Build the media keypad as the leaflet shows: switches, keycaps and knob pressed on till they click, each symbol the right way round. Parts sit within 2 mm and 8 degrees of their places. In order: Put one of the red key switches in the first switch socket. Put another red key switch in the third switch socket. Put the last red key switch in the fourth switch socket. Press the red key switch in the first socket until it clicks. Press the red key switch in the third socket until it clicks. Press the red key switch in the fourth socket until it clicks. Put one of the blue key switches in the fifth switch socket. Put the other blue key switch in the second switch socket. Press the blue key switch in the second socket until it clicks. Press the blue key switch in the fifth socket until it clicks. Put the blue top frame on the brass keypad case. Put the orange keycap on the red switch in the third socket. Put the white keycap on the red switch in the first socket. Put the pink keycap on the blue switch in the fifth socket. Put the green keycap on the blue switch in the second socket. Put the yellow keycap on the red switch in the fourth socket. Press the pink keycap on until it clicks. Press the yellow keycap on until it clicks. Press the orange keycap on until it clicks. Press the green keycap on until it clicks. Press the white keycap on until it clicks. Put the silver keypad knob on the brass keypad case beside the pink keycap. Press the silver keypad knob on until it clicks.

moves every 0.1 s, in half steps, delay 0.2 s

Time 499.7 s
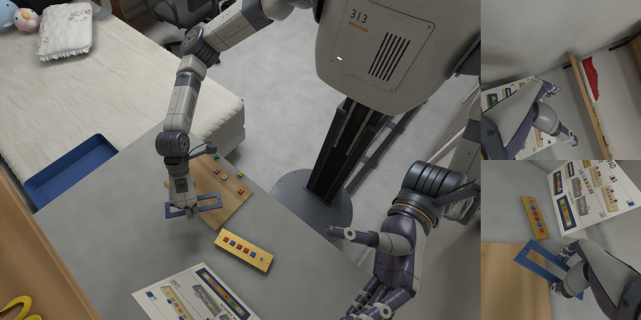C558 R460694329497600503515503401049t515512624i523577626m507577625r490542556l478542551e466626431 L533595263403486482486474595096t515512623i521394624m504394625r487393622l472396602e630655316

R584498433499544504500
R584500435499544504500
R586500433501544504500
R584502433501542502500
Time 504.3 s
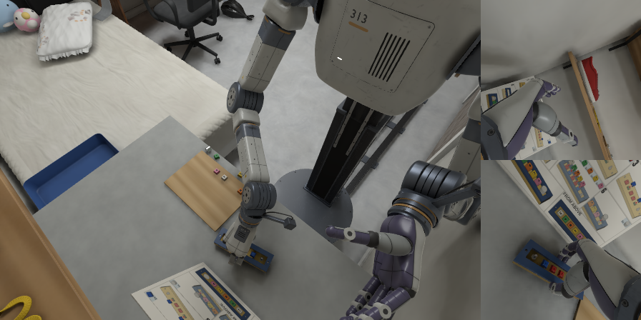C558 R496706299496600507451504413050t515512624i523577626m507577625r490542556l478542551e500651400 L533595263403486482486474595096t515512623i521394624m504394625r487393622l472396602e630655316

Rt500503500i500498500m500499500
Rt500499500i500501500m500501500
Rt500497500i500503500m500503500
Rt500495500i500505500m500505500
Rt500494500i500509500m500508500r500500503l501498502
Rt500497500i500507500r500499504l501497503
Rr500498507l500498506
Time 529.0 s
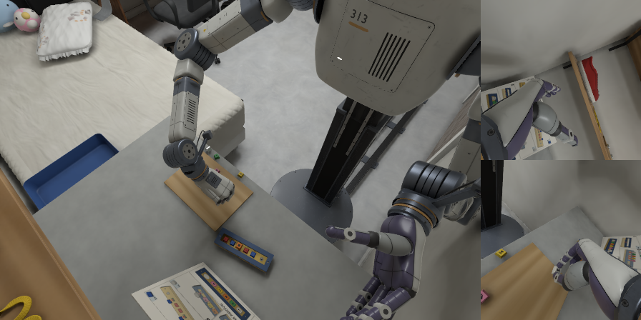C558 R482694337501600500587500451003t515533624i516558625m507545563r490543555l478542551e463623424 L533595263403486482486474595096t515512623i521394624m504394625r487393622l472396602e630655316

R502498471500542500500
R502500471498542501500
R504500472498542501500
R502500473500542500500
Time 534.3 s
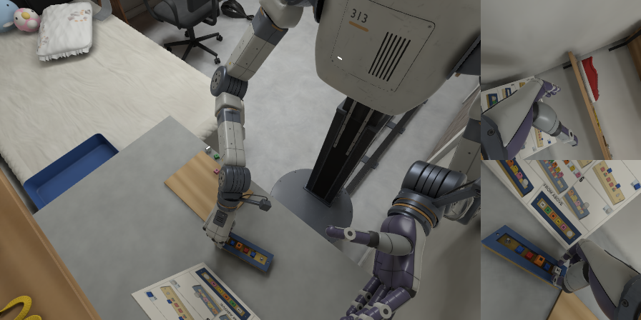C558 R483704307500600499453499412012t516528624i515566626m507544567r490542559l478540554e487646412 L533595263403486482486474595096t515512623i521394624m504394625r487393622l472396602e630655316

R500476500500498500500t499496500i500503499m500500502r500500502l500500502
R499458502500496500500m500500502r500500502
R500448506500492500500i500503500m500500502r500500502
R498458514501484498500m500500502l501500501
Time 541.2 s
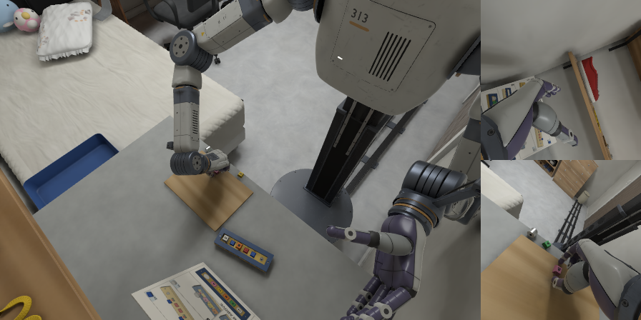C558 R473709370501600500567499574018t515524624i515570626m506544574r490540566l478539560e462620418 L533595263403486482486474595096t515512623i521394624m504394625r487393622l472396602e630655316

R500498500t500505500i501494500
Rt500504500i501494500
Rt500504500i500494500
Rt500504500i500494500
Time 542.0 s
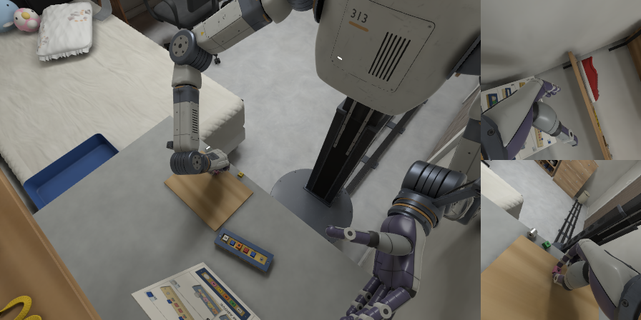C558 R473708370500600500567500574005t515532625i516560626m506544574r490540566l478539560e461620418 L533595263403486482486474595096t515512623i521394624m504394625r487393622l472396602e630655316

Rt501515495i502487495m500500497l501501497
Rt501515495i502487495m500500497r500500497
Rm500500497r500500497l500500498
Rm500500497r500500497l500500498
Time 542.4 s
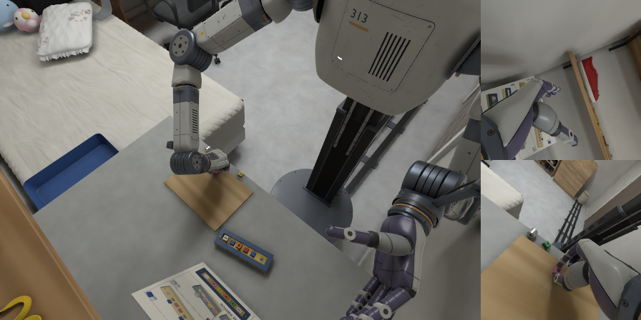C558 R472708370500600500567500574003t515533624i516558625m506544571r491540564l479540557e461620418 L533595263403486482486474595096t515512623i521394624m504394625r487393622l472396602e630655316

hold
R500498500m500500497r500500497l500501498
R500490500
R500478500m500500497r499501497l500501498
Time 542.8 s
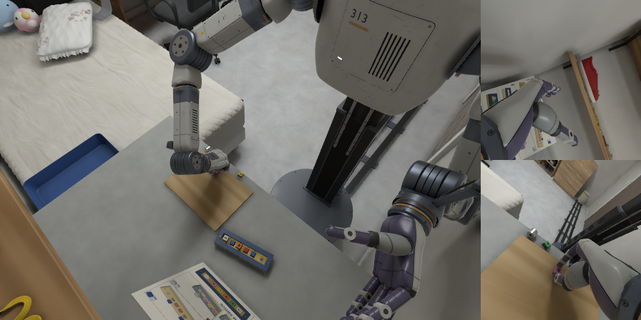C558 R473708370500600500567500574003t515533624i516558625m507544568r491540560l479540555e461620418 L533595263403486482486474595096t515512623i521394624m504394625r487393622l472396602e630655316

R500454500
R500436500500502500500m500500497l500501498
R502434492500508500500
R506448487500514500500t502514496m500501498r500502499
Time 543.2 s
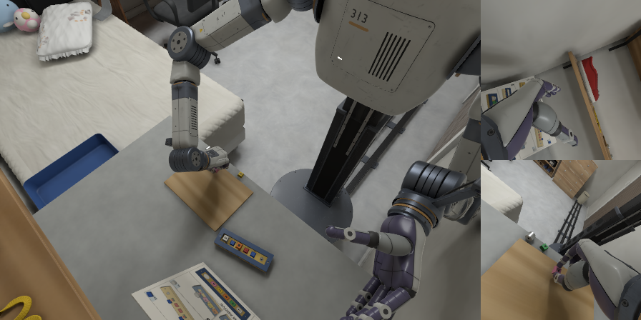C558 R473703370500600500567500574003t515533624i516558625m507544565r490541557l478541552e460618419 L533595263403486482486474595096t515512623i521394624m504394625r487393622l472396602e630655316

R509472478500524500500
R511488470500534500500
R514498465502540501500
R518500461500542500500
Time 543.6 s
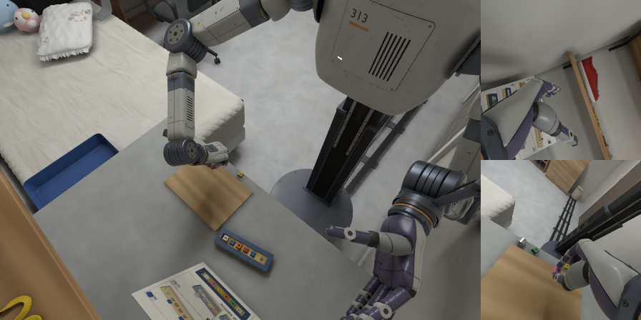C558 R474694368500600500575500566004t515533624i516558625m507545562r490542556l478542551e459615422 L533595263403486482486474595096t515512623i521394624m504394625r487393622l472396602e630655316

R517500463500542500500e502506494
R517502463498542499500e503506497
R515500463500542500500e502504499
R517500463498542499500
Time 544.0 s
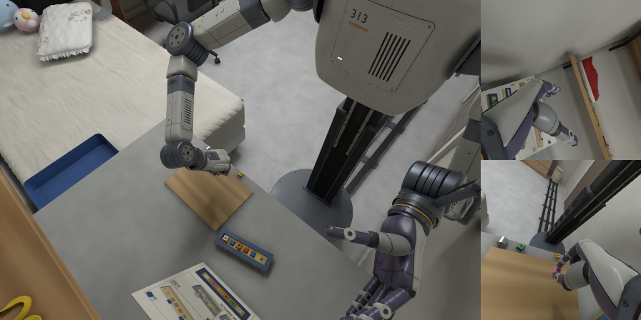C558 R477694361500600500590500543004t515533624i516558625m507545562r490543556l478542551e459617421 L533595263403486482486474595096t515512623i521394624m504394625r487393622l472396602e630655316

R515500463498542499500
R515500463498542499500
R515500463500542500500
R517500463500542500500
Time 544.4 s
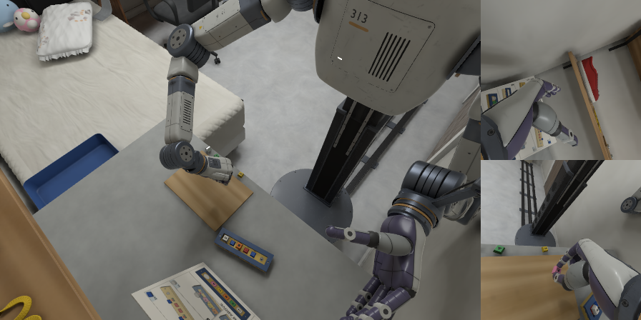C558 R480694353500600500599500517004t515533624i516558625m507545562r490543556l478542551e460618420 L533595263403486482486474595096t515512623i521394624m504394625r487393622l472396602e630655316

R517500463500542500500
R517500463498540499500
R517500463498540499500
R517500463498540499500
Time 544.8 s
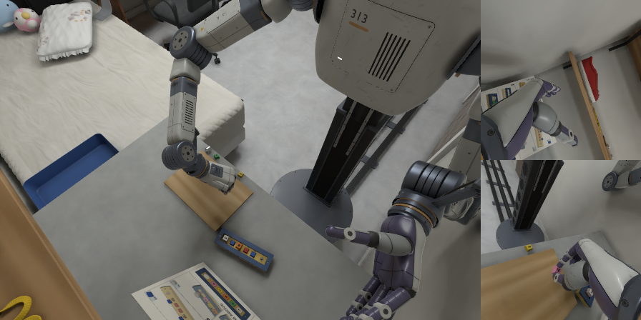C558 R483694346500600501599500490004t515533624i516558625m507545562r490543556l478542551e461620421 L533595263403486482486474595096t515512623i521394624m504394625r487393622l472396602e630655316

R515500463500542500500
R515500463500542500500e503502505
R517500463500542500500
R517500463498542499500
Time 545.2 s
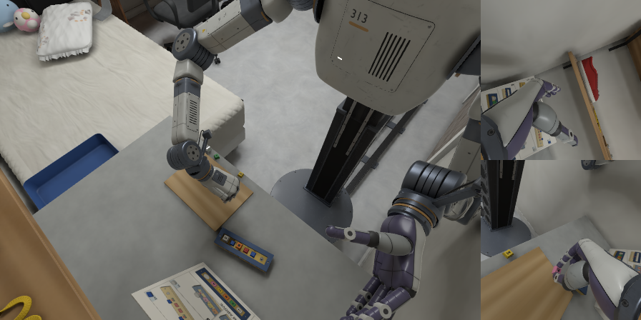C558 R486694339500600500593500463004t515533624i516558625m507545562r490543556l478542551e463622422 L533595263403486482486474595096t515512623i521394624m504394625r487393622l472396602e630655316

R517500463498542499500
R515498463498542501500
R515500463499542502500
R517500463500542500500
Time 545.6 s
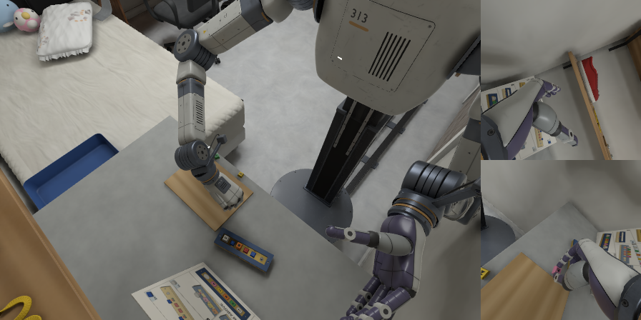C558 R489694332501600500580499440004t515533624i516558625m507545562r490543556l478542551e463623422 L533595263403486482486474595096t515512623i521394624m504394625r487393622l472396602e630655316

R517502463500542500500
R517500463500542500500
R517500463500542500500
R517500463500542500500
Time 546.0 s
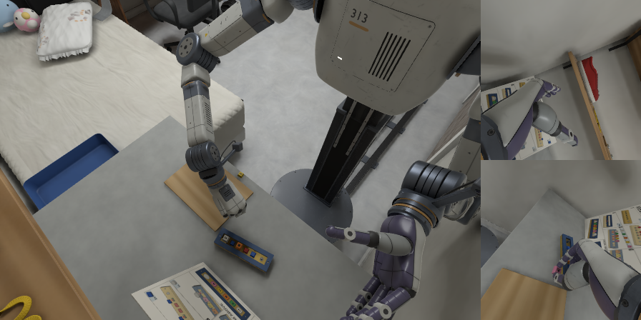C558 R492694325500600500560500420004t515533624i516558625m507545562r490543556l478542551e465625421 L533595263403486482486474595096t515512623i521394624m504394625r487393622l472396602e630655316

R517500463498542501500
R517500463498542501500
R517500463500542500500
R516498461500542500500t503515495i502487496e530534477
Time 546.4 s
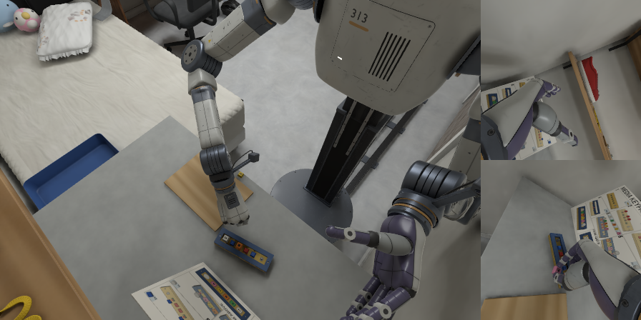C558 R495694318500600500537500407004t515533624i516558625m507545562r490543556l478542551e468629419 L533595263403486482486474595096t515512623i521394624m504394625r487393622l472396602e630655316

R516500461500542500500
R515500463499542502500
R517500463500542500500
R517498463499542502500
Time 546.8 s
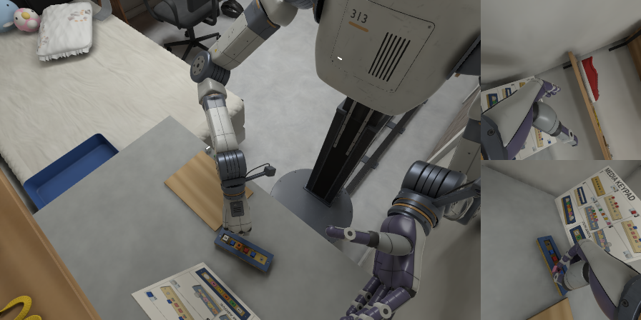C558 R498694311500600500510500401003t516534624i516559626m507545562r490543556l478542551e473635415 L533595263403486482486474595096t515512623i521394624m504394625r487393622l472396602e630655316

R517500463499542502500
R517502463499542502500t501513496
R515504463500542500500
R517508463500540500500
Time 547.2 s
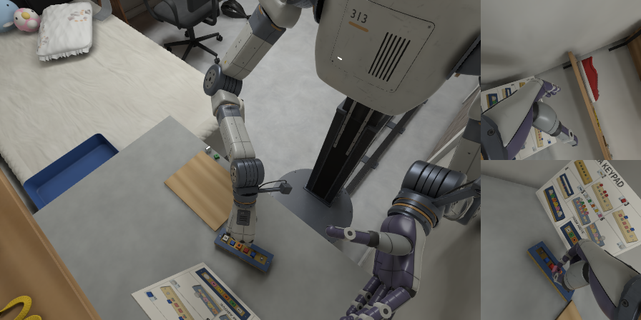C558 R501694304500600500483500402003t516534624i516559626m507545562r490543556l478542551e483643410 L533595263403486482486474595096t515512623i521394624m504394625r487393622l472396602e629655316

R513514468500536500500
R514520475499528502500
R507518483499520502500
R505510491
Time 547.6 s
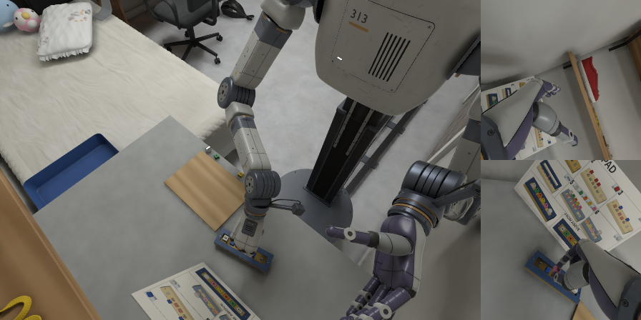C558 R503696298500600500459500409003t516534624i516559626m507545562r490543556l478542551e493648402 L533595263403486482486474595096t515512623i521394624m504394625r487393622l472396602e629655316

R501504498500504500500
hold
hold
hold
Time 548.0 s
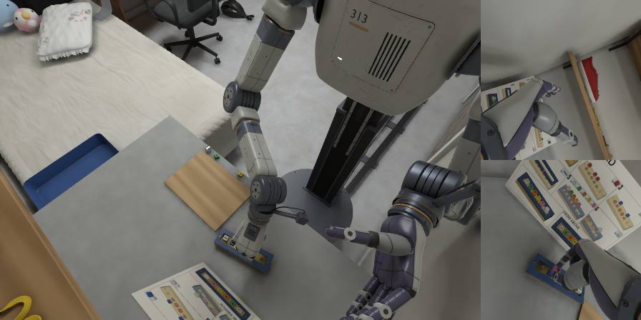C558 R504698296500600500453499412003t516534624i516559626m507545562r490543556l478542551e497650400 L533595263403486482486474595096t515512623i521394624m504394625r487393622l472396602e630655316

hold
Rt500513496i503485495
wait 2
R498506499
R499514498500498500500
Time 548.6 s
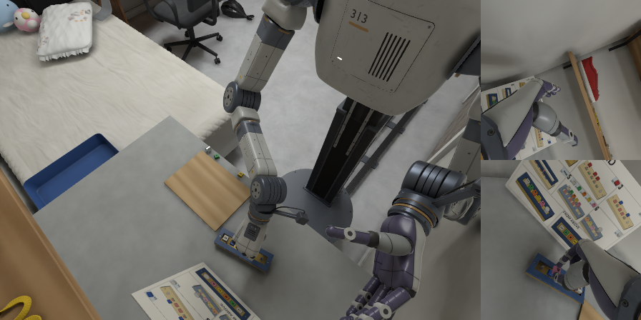C558 R504698296500600499453499412003t515533624i517558626m507545562r490543556l478542551e497650400 L533595263403486482486474595096t515512623i521394624m504394625r487393622l472396602e630655316

R499524498
R498528499500498500500
R498526499
R500520500
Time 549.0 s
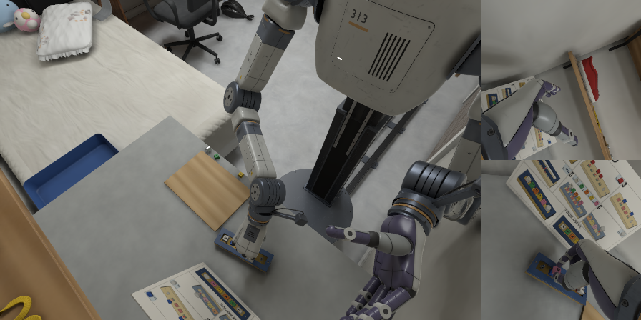C558 R504701296500600500453500412003t515533624i517558626m507545562r490543556l478542551e497650399 L533595263403486482486474595096t515512623i521394624m504394625r487393622l472396602e630655316

R500512500
R500508500
hold
hold
